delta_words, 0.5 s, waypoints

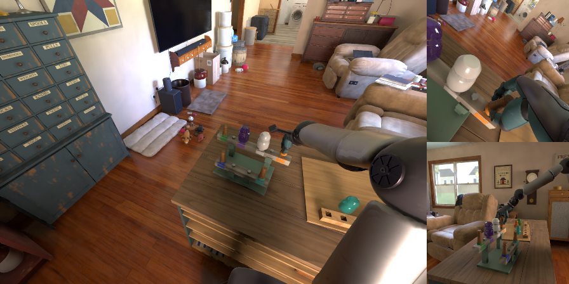R 322 543 525, 0 100 4, 34 -4 94, 18, tips 15 31 124, 24 62 125, 7 65 125, -10 43 56, -22 42 51. Base. Camera 735, 0 69 73, 100 0 0

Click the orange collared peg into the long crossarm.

R down 27 near 1 tipaway 0 close 16t504527489i498489496m499482491r500500500l500500500 B501500500
